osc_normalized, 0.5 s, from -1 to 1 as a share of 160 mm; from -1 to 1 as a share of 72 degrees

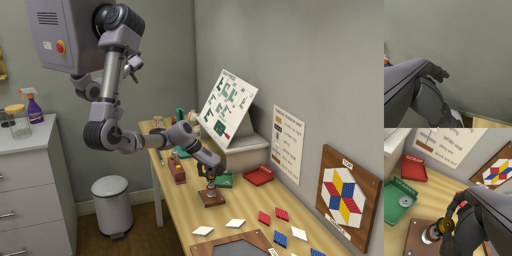R 223 -408 103, 0 0 -100, 50 -87 0, 11, tips 13 27 108, 22 62 110, 5 44 63, -12 42 56, -27 39 52. L 546 418 301, 38 5 -92, 2 -100 -5, 96, tips 15 12 123, 26 -105 124, 5 -106 125, -16 -106 122, -40 -102 103. Camera -637 -1060 779, 70 60 -40, 64 -77 -4

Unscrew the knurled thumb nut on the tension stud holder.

[0.024, 0.004, 0.001, -0.002, 0.001, 0.753, 1.00, 0.000, 0.000, 0.000, 0.000, 0.000, 0.000, 0.000, 0.006, -0.004, 0.000, 0.000, 0.000, -0.002, 0.007, -0.007, 0.000, 0.000, 0.000, 0.000, 0.000, 0.000, -1.00, 0.000, 0.000, 0.000, 0.000, 0.000, 0.000, 0.000, 0.000, 0.000, 0.000, 0.000, 0.000, 0.000, 0.000, 0.000]
